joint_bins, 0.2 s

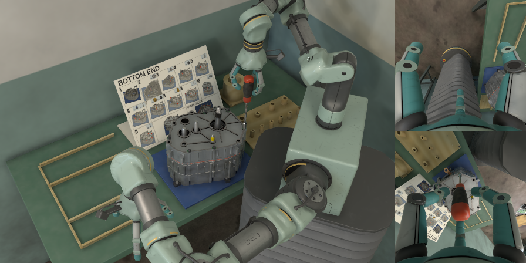R joints 125 50 -85 133 -92 120 145, 290 -207 373, -1 0 -100, 15 99 0, 48, tips 0 -32 147, 28 16 147, -28 16 147. L joints 117 67 -97 111 -120 128 -11, 409 369 312, 0 0 -100, 98 -19 0, 142, tips 0 82 146, 71 -41 147, -71 -41 147. Torso joints 351. Base. Camera 53 927 1295, 24 -67 -70, -94 -35 0

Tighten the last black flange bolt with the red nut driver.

128 128 128 128 128 128 128 71 128 132 127 123 125 126 133 126 126 128 128 128 128 128 128 128 255 128 128 128 128 128 128 128 128 128 128 128 128 128
